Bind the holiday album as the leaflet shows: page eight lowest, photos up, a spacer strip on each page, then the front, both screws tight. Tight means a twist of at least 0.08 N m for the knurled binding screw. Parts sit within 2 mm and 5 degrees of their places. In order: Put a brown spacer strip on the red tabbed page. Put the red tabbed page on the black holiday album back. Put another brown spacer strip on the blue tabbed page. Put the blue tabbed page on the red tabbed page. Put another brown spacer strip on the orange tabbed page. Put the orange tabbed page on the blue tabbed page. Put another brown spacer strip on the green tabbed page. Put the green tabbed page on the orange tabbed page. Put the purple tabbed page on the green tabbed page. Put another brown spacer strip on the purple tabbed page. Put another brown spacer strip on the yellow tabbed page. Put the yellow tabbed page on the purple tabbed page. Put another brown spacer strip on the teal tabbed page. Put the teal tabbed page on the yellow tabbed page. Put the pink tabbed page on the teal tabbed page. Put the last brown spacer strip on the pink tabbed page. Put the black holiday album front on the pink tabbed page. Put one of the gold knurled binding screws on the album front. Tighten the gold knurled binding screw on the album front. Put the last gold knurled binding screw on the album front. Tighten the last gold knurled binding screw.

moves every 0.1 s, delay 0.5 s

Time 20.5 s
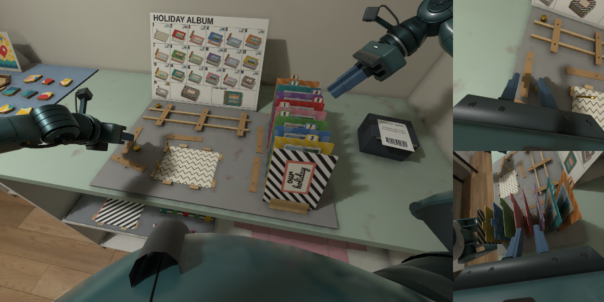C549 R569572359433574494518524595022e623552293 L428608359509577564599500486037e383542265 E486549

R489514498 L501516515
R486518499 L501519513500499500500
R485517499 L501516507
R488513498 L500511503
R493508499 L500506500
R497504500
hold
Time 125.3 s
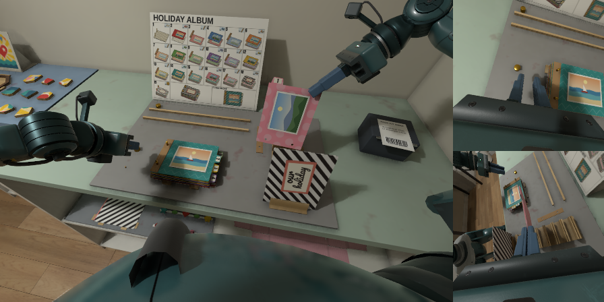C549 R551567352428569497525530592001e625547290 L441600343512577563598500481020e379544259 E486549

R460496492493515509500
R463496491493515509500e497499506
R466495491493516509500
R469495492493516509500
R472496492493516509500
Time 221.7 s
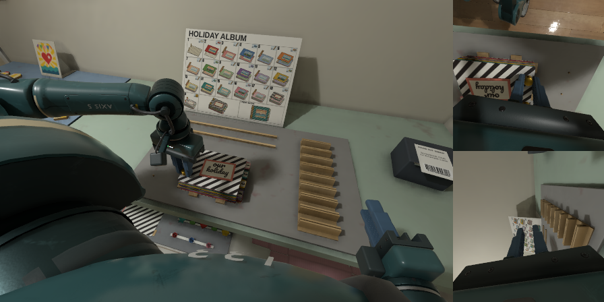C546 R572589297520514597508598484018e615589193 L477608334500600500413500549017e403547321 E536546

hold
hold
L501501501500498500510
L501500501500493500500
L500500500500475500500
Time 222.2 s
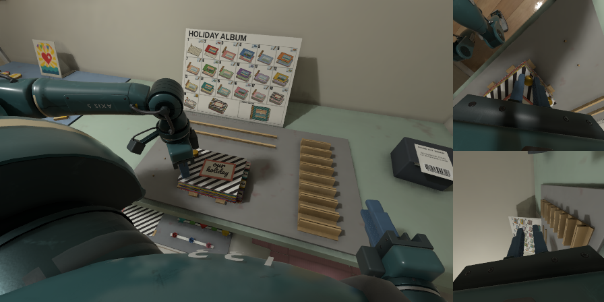C546 R572589297520514597508598484018e615589193 L477608334501600500464500593017e403546320 E536546

L500499500500456500500
L500499500500448500500
L500500500500446500500
L500501500500445500500
L500500500500445500500
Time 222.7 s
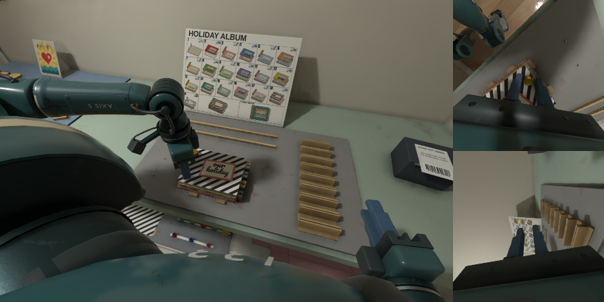C546 R572589297520514597508598484018e615589193 L477608334501600500457500590027e403547320 E536546

L500500500499446500500
L500500499499446500500
L500500500500445500500
L500500500500445500500
L500500500500446500500
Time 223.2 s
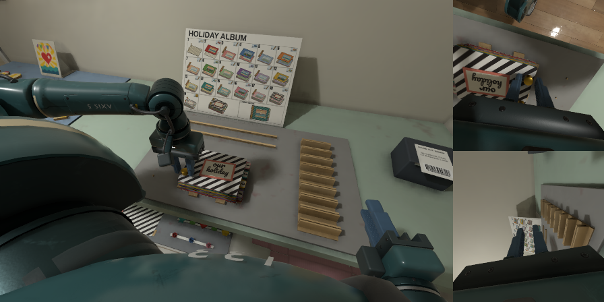C546 R572588297520514597508598484018e615589193 L477608334501600501401501514027e403547320 E536546

L500500500500446500500
L500500500500446500500
L500500500500445500500
L500500500500445500500
L500500500500446500500
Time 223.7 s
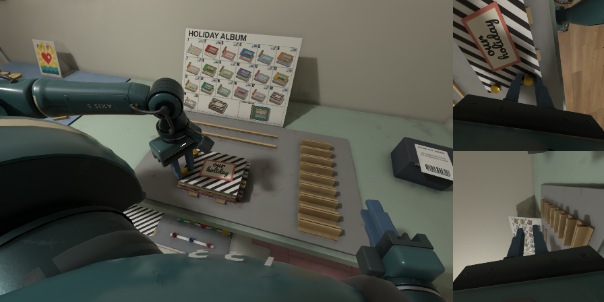C546 R572589297520514597508598484018e615589193 L477608334501600500436501423027e403547320 E536546

L500500500499446500500
L500500500499445500500
L500500500500445500500
L500500500500445500500
L500500500500446500500
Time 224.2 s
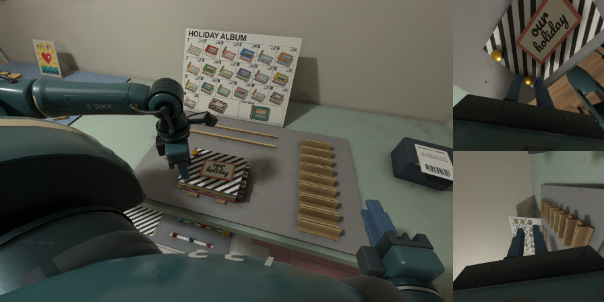C546 R572589297520514597508598484018e615589193 L477608334501600501533500406027e403547320 E536546

L500500500500446501500
L500500500500445501500
L500500500500446500500
L500500500499446500500
L500500500499448500500
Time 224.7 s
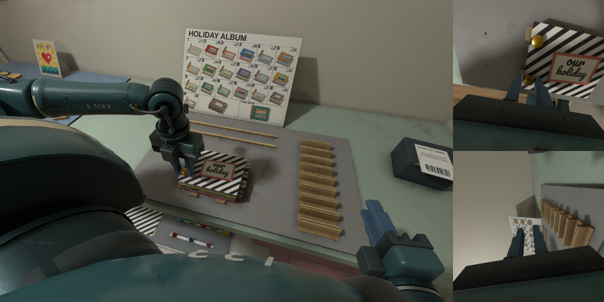C546 R572589297520514597508598484018e615589193 L477608334501600500598499479027e403547320 E536546

L500500500500461500500
L500500500500477500472
hold
L500501500500501500500
L500501500500510500500
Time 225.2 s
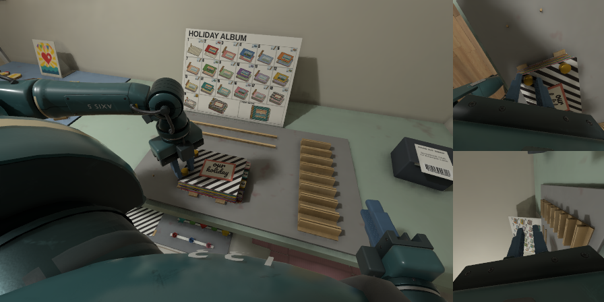C546 R572589297520514597508598484018e615589193 L477608334501600500570499572027e403547320 E536546

L500502500500519500500
L500502500500533500500
L500502500500546500500
L500502500500552500500
L500502500500554500500
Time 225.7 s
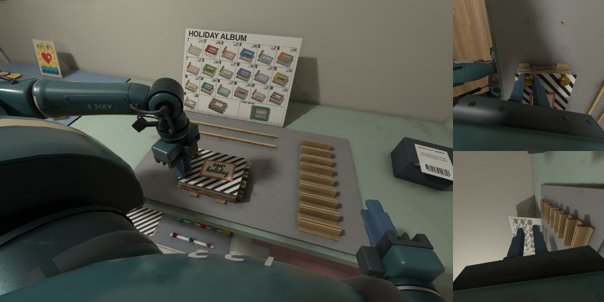C546 R572589297520514597508598484018e615589193 L477608334501600500548499588017e403547320 E536546

L500502500500554500500
L500502500500554499500
L500502500500554499500
L500502500501554500500
L500502500501554500500
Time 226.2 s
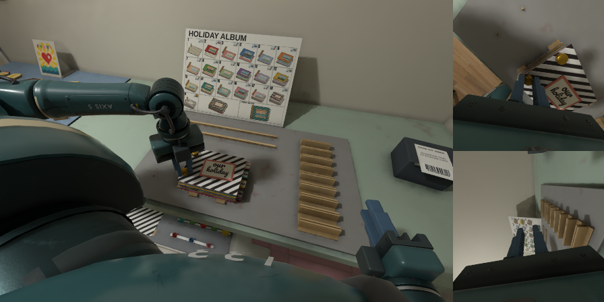C546 R572589297520514597508598484018e615589193 L477608334501600500595499532017e403548320 E536546

L500502500500554500500
L500502500500553500500
L500502500500554500500
L500502500500554500500
L500502500500554500500
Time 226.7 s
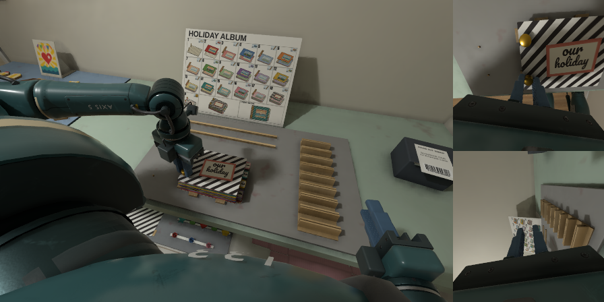C546 R572589297520514597508598484018e615589193 L477608334501600501578500438017e403548320 E536546

L500502500500553500500
L500502500500554500500
L500502500500554500500
L500502501500554500500
L500502501500554500500
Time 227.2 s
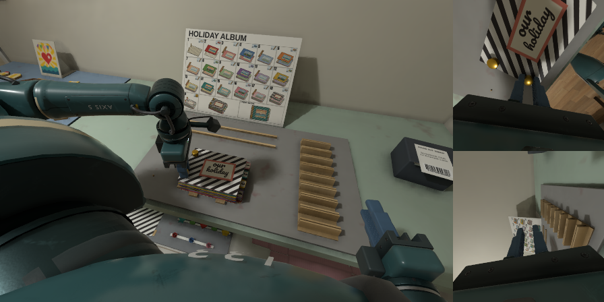C546 R572589297520514597508598484018e615589193 L477608334501600501491501400017e403548320 E536546

L500502501500554500500e499495501
L500502501500554500500
L500502501500553499500
L500502501500553499500
L500502501500554500500
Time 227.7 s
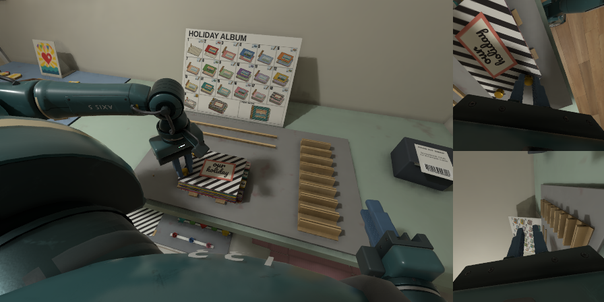C546 R572588297520514597508598484018e615589193 L477608334500600500412501453017e403548320 E536546

L500502501501553500500
L500502501501550500500
L500502501500538500500
L500501500500524500500
L500501500500511500500
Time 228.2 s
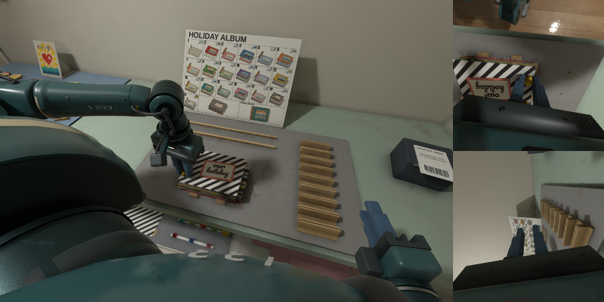C546 R572589297520514597508598484018e615589193 L477609334501600500413501549017e403547320 E536546

hold
hold
L500501500500498500510
L500500500500493500500
L500499500500475500500
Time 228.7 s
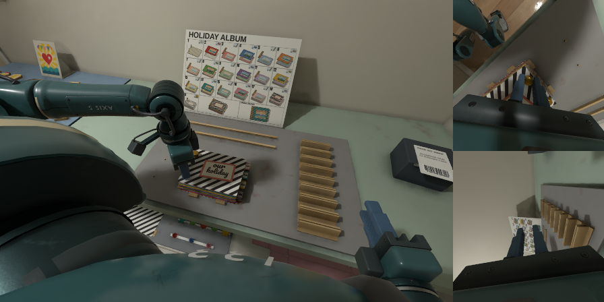C546 R572589297520514597508598484018e615589193 L477609334501600500464500593017e403547320 E536546

L500499500500456500500
L500500500500448500500
L500500501500446500500
L500500500500446500500
L500500500500445500500
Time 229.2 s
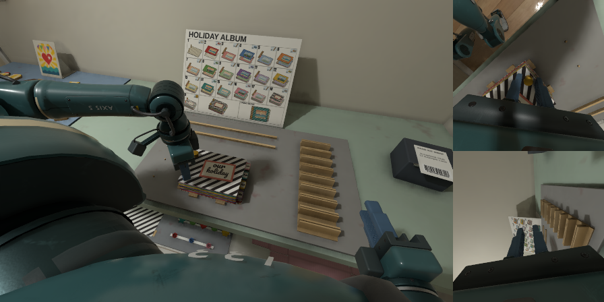C546 R572589297520514597508598484018e615589193 L477609334501600500456500590027e403547320 E536546

L500500500500446500500
L500500500499445500500
L500500500499446500500
L500500500500446500500
L500500500500446500500
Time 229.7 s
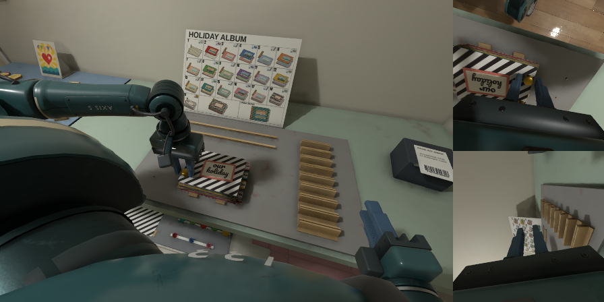C546 R572589297520514597508598484018e615589193 L477609334501600501401501514027e403547320 E536546

L500500500500445500500
L500500500500445500500
L500500500500446500500
L500500500500446500500
L500500500500446500500
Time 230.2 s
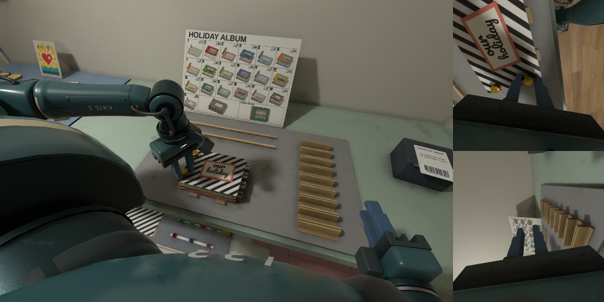C546 R572589297520514597508598484018e615589193 L477609334501600500437501423027e403547320 E536546

L500500500500446500500
L500500500499446500500
L500500500499446500500
L500500500500445501500
L500500500500445501500
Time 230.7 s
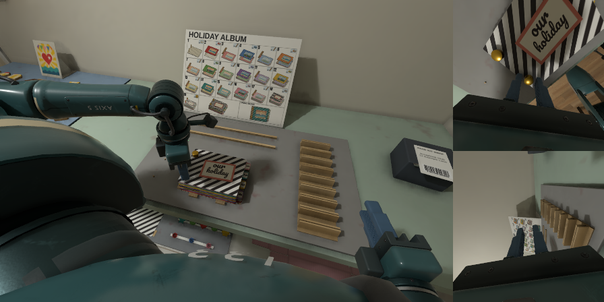C546 R572589297520514597508598484018e615589193 L477609334501600501533500406027e403547320 E536546

L500500500500446500500
L500500500500446500500
L500500500500446500500
L500500500500445500500
L500500500500448500500
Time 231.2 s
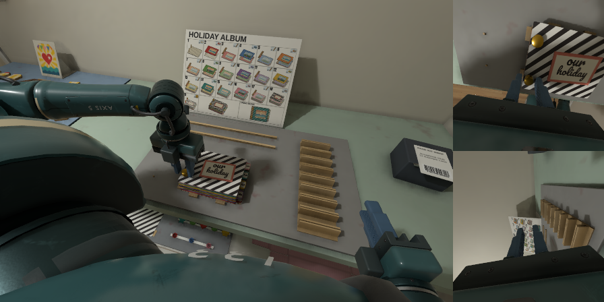C546 R572589297520514597508598484018e615589193 L477609334500600500598500479027e403548320 E536546

L500500500500461500500
L500500500500477500473
hold
L500500500500501500500
L500501500500510500500
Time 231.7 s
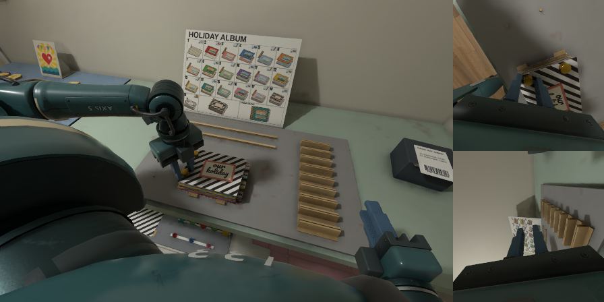C546 R572589297520514597508598484018e615589193 L477609334501600501570499572027e403548320 E536546

L500502500500518500500
L500502500500532500500
L500502500500545500500
L500502500500551500500
L500502500500551500500
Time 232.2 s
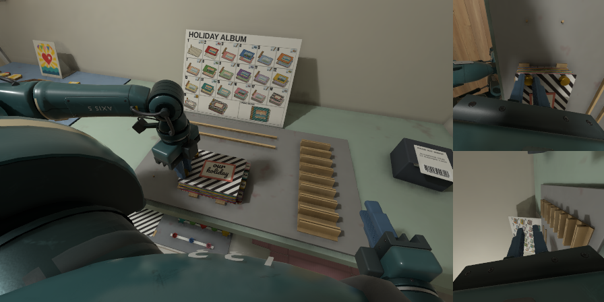C546 R572589297520514597508598484018e615589193 L477609334501600501548499588017e403548320 E536546

L500502500500551500500
L500502500500552500500
L500502500500552500500
L500502500500552500500
L500502500500552500500
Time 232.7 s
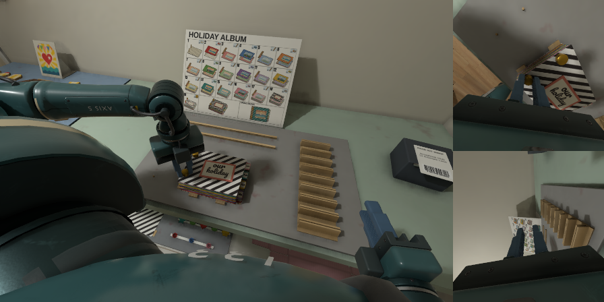C546 R572589297520514597508598484018e615589193 L477609334501600501594499534017e403548320 E536546

L500502500500552500500
L500502500500551500500
L500502500500552500500
L499502500500552500500
L499502500500552500500
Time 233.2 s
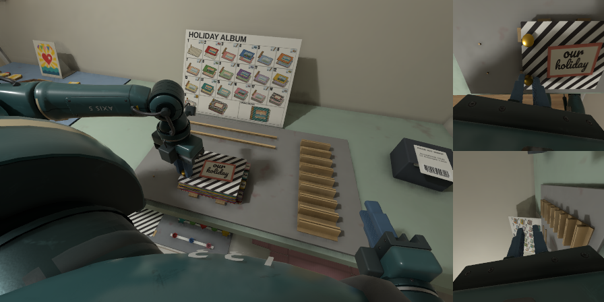C546 R572589297520514597508598484018e615589193 L477609334501600500582500443017e403548320 E536546

L499502500500552500500
L499502500500552500500
L500502501500551500500
L500502501500551500500
L500502501500551499500
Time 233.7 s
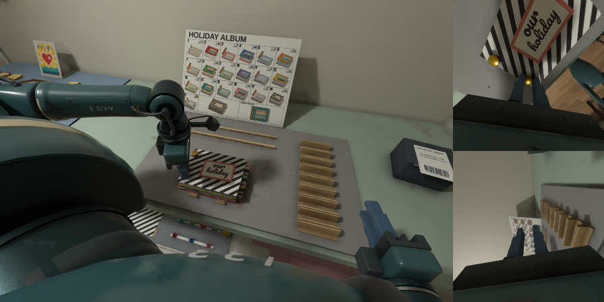C546 R572589297520514597508598484018e615589193 L477609334501600500500500400017e403548320 E536546

L500502501500551499500
L500502501501545500500
L500502501501537500500
L500502501500534500500
L500502501500534500500
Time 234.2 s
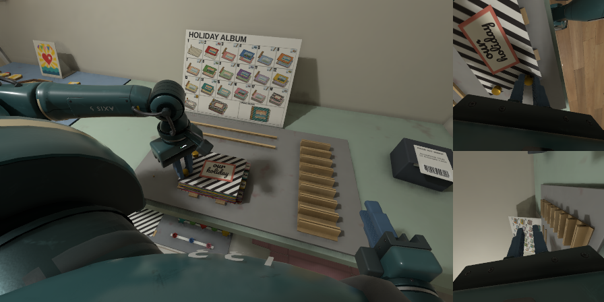C546 R572589297520514597508598484018e615589193 L477609334500600500419500442017e403549321 E536546

L500502501500534499500
L500502501500532499500
L500502500500520500500
hold
hold
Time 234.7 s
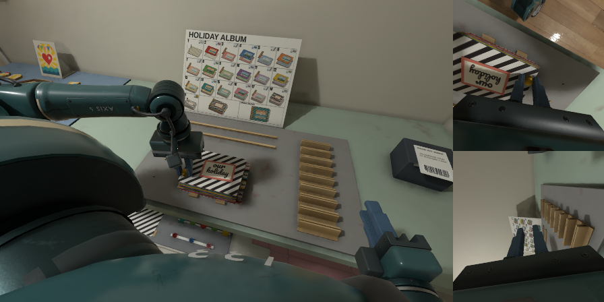C546 R572589297520514597508598484018e615589193 L477609334500600500401500513017e403548320 E536546

L500501500500502500516
hold
hold
hold
L500499500
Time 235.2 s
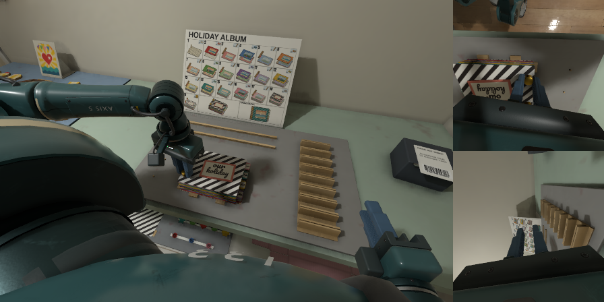C546 R572589297520514597508598484018e615589193 L477609334501600500411501546018e403548320 E536546

L500495500
L500489500
L500483500
L498480501
L487482504
